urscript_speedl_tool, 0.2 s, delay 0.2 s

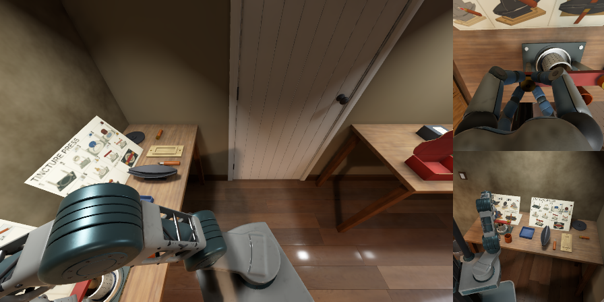R -425 570 -47, -1 100 -1, 72 1 69, 25, tips 0 -22 157, 20 0 158, 0 23 157, -24 0 157. Base. Camera 715, 0 72 70, 100 0 0

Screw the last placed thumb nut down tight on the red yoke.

speedl(in_tool([0.001, -0.001, -0.002, 0.02, 0.02, -1.99]), a=5)
rq_move(204)
set_thumb([0.000, 0.000, 0.000])
set_index([0.000, 0.000, 0.000])
set_middle([0.000, 0.000, 0.000])
set_ring([0.010, 0.000, -0.001])
set_base([0.000, 0.000, 0.00])
